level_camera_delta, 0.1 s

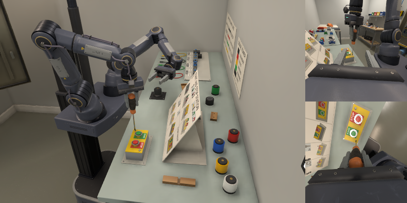R -118 557 898, 0 100 0, -96 0 -28, 32. L -8 539 1091, -55 8 -83, -83 0 55, 56. Base. Camera 769, -2 52 85, 100 4 0

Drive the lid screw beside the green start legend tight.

R500503500500510500468 L500500500500500500500 B500500500
